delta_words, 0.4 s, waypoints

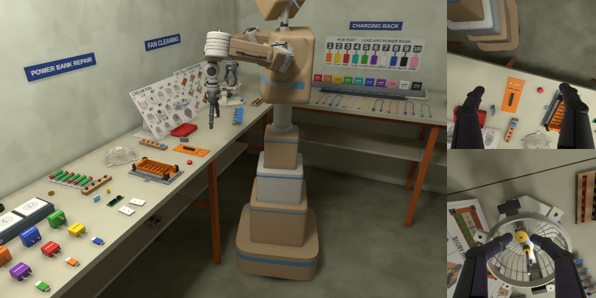R 32 610 2233, 0 100 0, 73 0 -68, 30, tips 0 -23 146, 0 23 146. L -62 538 1356, -1 100 0, -19 0 -98, 126, tips 0 75 146, 0 -74 147. Base. Camera 1587, -2 46 89, 100 4 0

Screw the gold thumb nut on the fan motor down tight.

R up 8 tipaway 0 close 1t500501500i500500500 L right 0 B500500500
